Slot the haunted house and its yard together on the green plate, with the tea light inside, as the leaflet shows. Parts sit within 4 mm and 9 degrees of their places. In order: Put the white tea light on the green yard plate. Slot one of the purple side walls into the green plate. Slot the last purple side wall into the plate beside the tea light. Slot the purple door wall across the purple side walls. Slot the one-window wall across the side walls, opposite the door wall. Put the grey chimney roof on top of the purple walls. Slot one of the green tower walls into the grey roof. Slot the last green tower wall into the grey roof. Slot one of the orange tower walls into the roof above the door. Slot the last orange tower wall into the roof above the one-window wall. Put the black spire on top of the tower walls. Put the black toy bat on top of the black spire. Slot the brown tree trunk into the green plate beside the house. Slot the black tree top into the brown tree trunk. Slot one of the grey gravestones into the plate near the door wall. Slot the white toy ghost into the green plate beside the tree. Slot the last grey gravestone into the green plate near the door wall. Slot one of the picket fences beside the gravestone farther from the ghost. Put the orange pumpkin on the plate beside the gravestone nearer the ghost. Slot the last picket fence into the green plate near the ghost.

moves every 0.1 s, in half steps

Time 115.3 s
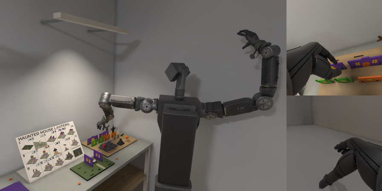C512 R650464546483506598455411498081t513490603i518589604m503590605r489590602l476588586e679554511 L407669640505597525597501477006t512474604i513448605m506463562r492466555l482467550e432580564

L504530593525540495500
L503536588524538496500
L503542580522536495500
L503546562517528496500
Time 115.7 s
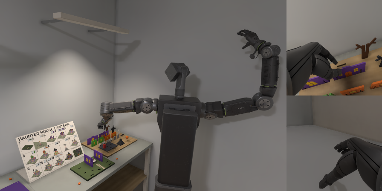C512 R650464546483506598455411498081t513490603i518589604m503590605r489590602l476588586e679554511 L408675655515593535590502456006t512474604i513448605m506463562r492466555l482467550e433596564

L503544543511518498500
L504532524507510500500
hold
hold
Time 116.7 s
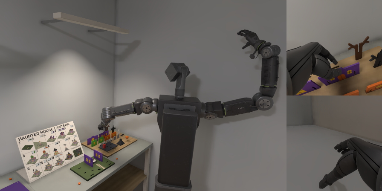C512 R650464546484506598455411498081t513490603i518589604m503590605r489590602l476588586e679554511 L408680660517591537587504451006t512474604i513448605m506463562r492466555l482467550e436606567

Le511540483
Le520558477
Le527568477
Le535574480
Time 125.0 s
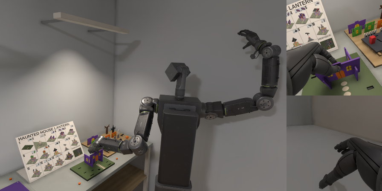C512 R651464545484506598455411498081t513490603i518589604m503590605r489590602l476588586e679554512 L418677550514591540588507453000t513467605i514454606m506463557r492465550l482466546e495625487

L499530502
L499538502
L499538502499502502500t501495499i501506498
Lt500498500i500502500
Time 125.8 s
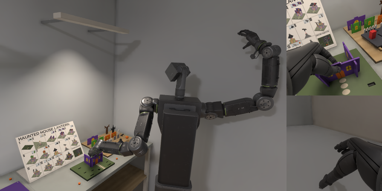C512 R651464545484506598455411498081t513490603i518589604m503590605r489590602l476588586e679554512 L418684550514591540587508452000t513468605i514452606m506463557r492465550l482466546e495627489

L499498502t500506500i499494500m500500501r500500501l500500501
L499496502i499495499m500500503r500501502
L499490502m500501503r500501504
L499476502m500501503l500500501
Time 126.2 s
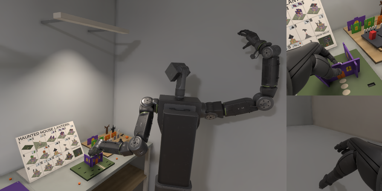C512 R651464545484506598455411498081t513490603i518589604m503590605r489590602l476588586e679554512 L418683550514591540587508452006t513474605i513448605m506463559r492466552l482466547e495627488

L498462506m500500503r500501503l500500501
L491450521497500501500r500500502l500500501
L484446542493500503500l500500501
L474450574490500505500l501501503
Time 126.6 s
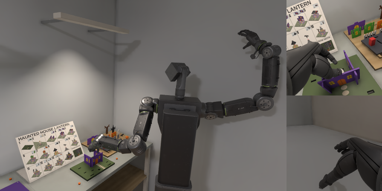C512 R651464545484506598455411498081t513490603i518589604m503590605r489590602l476588586e679554512 L416674554513592538587507452007t513474605i513447605m506463562r492466555l482466548e493624487

L463458600488500507500i500501500
L458470620486500507500
L455480628485498509500
L453488631483498511500
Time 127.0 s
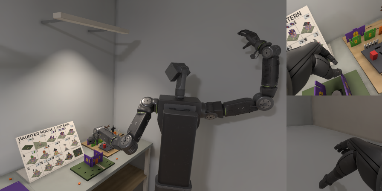C512 R650464545483506598455411498081t513490603i518589604m503590605r489590602l476588586e679554512 L409670573509595530587507451006t513474605i513448605m506463562r492466555l482467550e480628494

L453494631483498511500
L453498631483500511500
L453502631483500511500
L454506633483500511500
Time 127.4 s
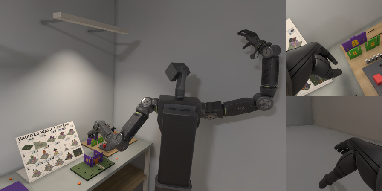C512 R650464545483506598455411498081t513490603i518589604m503590605r489590602l476588586e679554512 L401670595504598521587507451006t513474605i513448605m506463562r492466555l482467550e465634511

L454512633483500511500
L455516631483500511500
L455520628483500511500
L459526621485500509500
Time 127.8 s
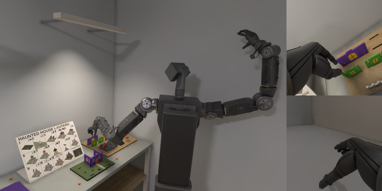C512 R650464546484506598455411498081t513490603i518589604m503590605r489590602l476588586e679554512 L393673617498599511586507450006t513474605i513448605m506463562r492466555l482467550e454634533

L462530609485500509500
L472532584488500507500
L479530558491502506500
L489522531
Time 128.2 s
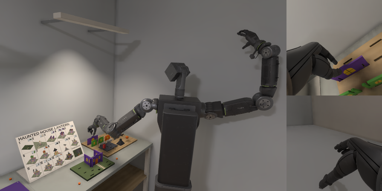C512 R650464546484506598455411498081t513490603i518589604m503590605r489590602l476588586e679554512 L388678630495600504586507450006t513474605i513448605m506463562r492466555l482467550e450632551

hold
L501506503
hold
hold
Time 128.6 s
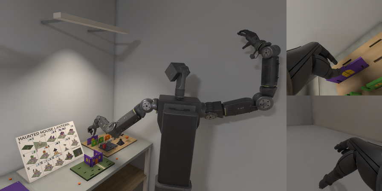C512 R650464546484506598455411498081t513490603i518589604m503590605r489590602l476588586e679554512 L388679631494600504586507449006t513474605i513448605m506463562r492466555l482467550e450632553

hold
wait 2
L502500497
hold
hold
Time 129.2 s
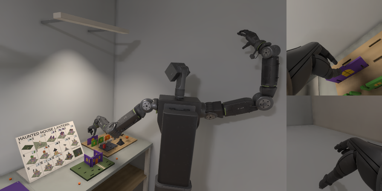C512 R650464546484506598455411498081t513490603i518589604m503590605r489590602l476588586e679554512 L388680631494600504586507449006t513474605i513448605m506463562r492466555l482467550e450632553

hold
L501506498
L503514499
L503524499
L502530501501500498500t500496499i500502500
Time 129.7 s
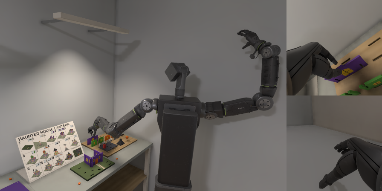C512 R650464546484506598455411498081t513490603i518589604m503590605r489590602l476588586e679554512 L388682631494600504586507449006t513474605i513448605m506463562r492466555l482467550e450633553

L500526500t500493499i501504500
L500520500t500494500i501505500
Lt500496500i501505500
L501506498t500496500i500505500
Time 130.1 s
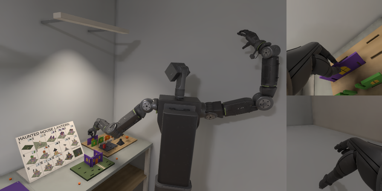C512 R650464546484506598455411498081t513490603i518589604m503590605r489590602l476588586e679554512 L388685631495600504586506449000t513468605i514452605m506463562r492466555l482467550e451634554

Lt500495500i500505500
L501500498t500499500i500503500
L500498500t500495498i501506497m499500499r500500499l500500499
L500494500i501506497m500500497r500500497l500500498
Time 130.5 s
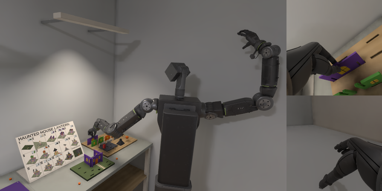C512 R650464546484506598455411498081t513490603i518589604m503590605r489590602l476588586e679554512 L389686631495600504586507449000t513468605i514454606m506463562r492466555l482467550e451634554

L500476500t500491498i501508498
L501454496t501492498m500500497l500500498
L504430483m500500497r500500498l500500498
L507414464
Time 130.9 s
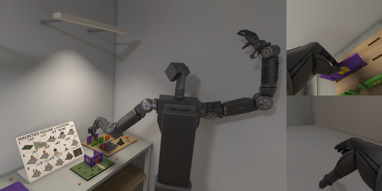C512 R650464546484506598455411498081t513490603i518589604m503590605r489590602l476588586e679554512 L389680630495600504586507449000t512467605i514455606m505463558r492466552l482467548e450633552

L515412433502500501500
L521420406m500500499r499499498l500499499e502492398
L525434385e515494386
L528446373499500502500
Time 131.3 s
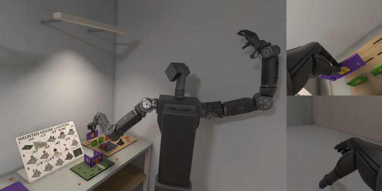C512 R650464546484506598455411498081t513490603i518589604m503590605r489590602l476588586e679554512 L392666617494600505586508449000t512467605i514455606m505463557r491465550l482466546e450631537

L530458367
L530468362497502501500
L530476362
L529484359
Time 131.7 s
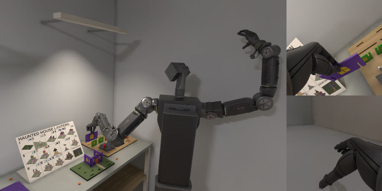C512 R650464546484506598455411498081t513490603i518589604m503590605r489590602l476588586e679554512 L396660595493600505585508448000t512467605i514455606m505463557r491465550l482466546e458631517

L529492359500500500500
L531500360
L529510371500502500500e590496420
L525518388e586502441
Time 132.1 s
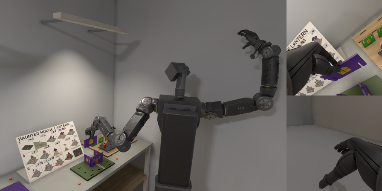C512 R650464545484506598455411498081t513490603i518589604m503590605r489590602l476588586e679554512 L402659572493600506585509448000t512467605i514455606m505463557r491465550l482466546e472630501

L516528420
L510532452
L505524477
L501514491
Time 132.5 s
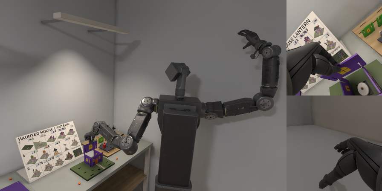C512 R651464545484506598455411498081t513490603i518589604m503590605r489590602l476588586e679554512 L404664561493600506585509447000t512467605i514455606m505463557r491465550l482466546e481630496

hold
hold
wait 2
L501500503
L499500504
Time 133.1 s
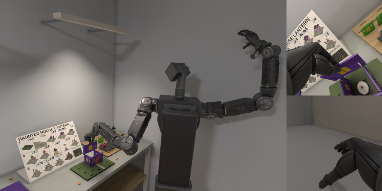C512 R650464545484506598455411498081t513490603i518589604m503590605r489590602l476588586e679554512 L404664560493600505585509448000t512467605i514455606m505463557r491465550l482466546e481630496

hold
hold
hold
L497502505497496498500
L496502507495492497500
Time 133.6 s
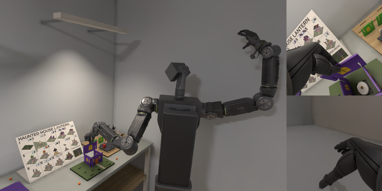C512 R650464545484506598455411498081t513490603i518589604m503590605r489590602l476588586e679554512 L404664561494600505585508448000t512467605i514455606m505463557r491465550l482466546e481631496

L497502508493490496500
L498502506
L499504504
L499506502
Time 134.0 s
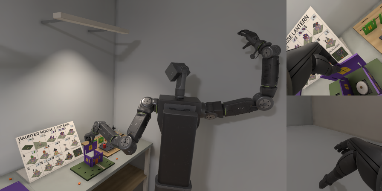C512 R650464545484506598455411498081t513490603i518589604m503590605r489590602l476588586e679554512 L403665561495600502587505451000t512467605i514455606m505463557r491465550l482466546e479631498

L500512500
L500520500
L499532502
L499540502
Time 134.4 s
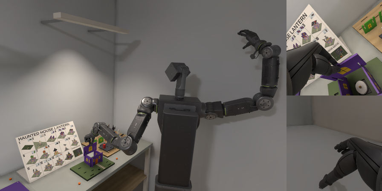C512 R650464545484506598455411498081t513490603i518589604m503590605r489590602l476588586e679554512 L403667561495600502587505452000t512467605i514455606m505463557r491465550l482466546e480632498

L501540503
L501536503
L501532503
L500526500t503491497i501505498
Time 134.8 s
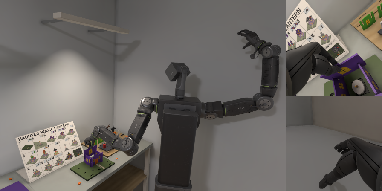C512 R650464545484506598455411498081t513490603i518589604m503590605r489590602l476588586e679554512 L403674562495600502587505451000t512467605i514455606m505463557r491465550l482466546e481634500

L500518500
hold
hold
hold
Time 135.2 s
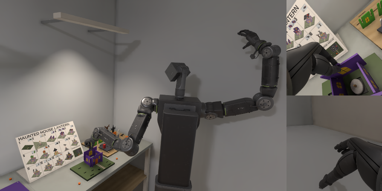C512 R650464545484506598455411498081t513490603i518589604m503590605r489590602l476588586e679554512 L403676561495600502587505452000t513468605i514456606m505463557r491465550l482466546e482635500

hold
L499514502499500497500
L499528502
L499538502499500497500
L498536499499500497500t501493498i500503499
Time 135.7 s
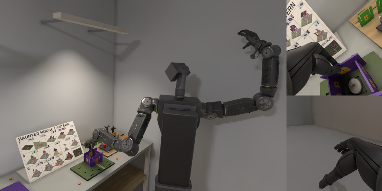C512 R650464545484506598455411498081t513490603i518589604m503590605r489590602l476588586e679554512 L403680561497600502587504451000t513468605i514456606m505463557r491465550l482466546e482636501

L498524499t500498500i500501500
Lt500501500i500499500
L499502502t500501500i500498501
Lt501502499
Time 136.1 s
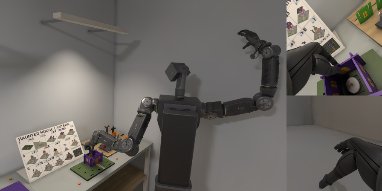C512 R650464545484506598455411498081t513490603i518589604m503590605r489590602l476588586e679554512 L403683561497600501587503451000t512470606i514456606m505463557r491465550l482466546e482636502

Lt501502499i500497500
L499498502t500505500i499493500m500500501r500500501l500500501
L501496503t500506500i499492500m500500503r500501502l500501502
L499490502t500503500i499494500m500500504r500501504
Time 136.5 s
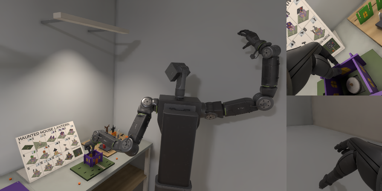C512 R650464545484506598455411498081t513490603i518589604m503590605r489590602l476588586e679554512 L403683561497600501587503451005t513474605i513450606m505463558r491465551l482466547e482636502

L497478505500502500500m500500502r500501504l501501502
L490466512499506502500m500500502r500501502l501500502
L470458531496516502500t500505500i500494500m500500502r500500502
L451456549495526504500t500507500i500493500
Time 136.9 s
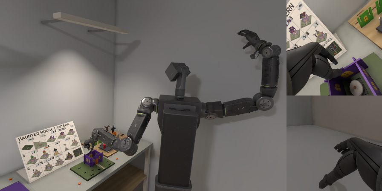C512 R651464545484506598455411498081t513490603i518589604m503590605r489590602l476588586e679554512 L402678563497600501586503448008t513475605i513447606m506463561r491467554l482467549e479635501

L438462567492536505500l500500501
L432470575491540506500
L435478577492544509500
L443484577492546512500
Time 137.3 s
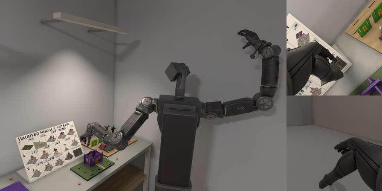C512 R650464545483506598455411498081t513490603i518589604m503590605r489590602l476588586e679554512 L391672574493600497572503431017t513481605i513440606m505463562r491466555l482467550e463628507

L453488572492546512500
L463492569492546512500
L473494564495546511500
L482496557495546511500
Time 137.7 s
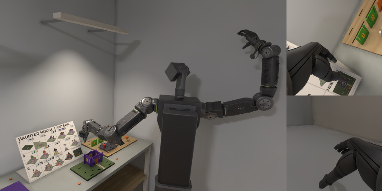C512 R650464545483506598455411498081t513490603i518589604m503590605r489590602l476588586e679554512 L384671585487599496554503416017t513482605i513440606m505463562r491466555l482467550e452623515

L492498552495546511500
L502500549497546512500
L512504544498546511500
L522506540498546511500
